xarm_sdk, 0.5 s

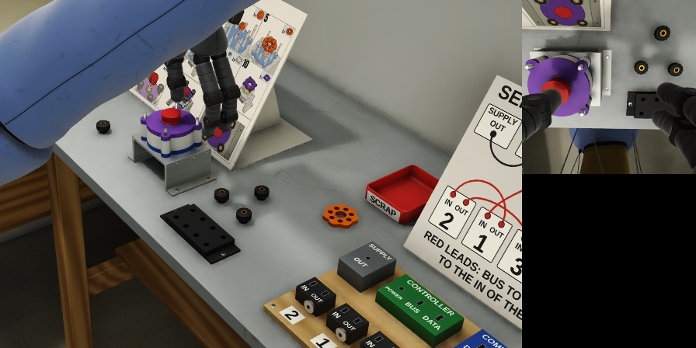R 616 -91 157, 0 0 -100, -15 -99 0, 95, tips 0 -60 177, 15 58 178, -15 58 179. Camera -158 -977 832, 60 57 -56, 71 -70 5
arm.set_servo_cartesian([616.1, -91.5, 157.0, 179.9, -0.3, -8.7])
arm.set_gripper_position(532)
arm.move_thumb(0.0, -59.8, 176.6)
arm.move_index(15.2, 57.9, 178.0)
arm.move_middle(-15.2, 57.9, 178.5)

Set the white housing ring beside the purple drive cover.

arm.set_servo_cartesian([618.6, -23.8, 138.6, 180.1, -0.2, -6.5])
arm.set_gripper_position(536)
arm.move_thumb(0.0, -60.2, 176.6)
arm.move_index(15.2, 58.3, 178.0)
arm.move_middle(-15.2, 58.3, 178.5)
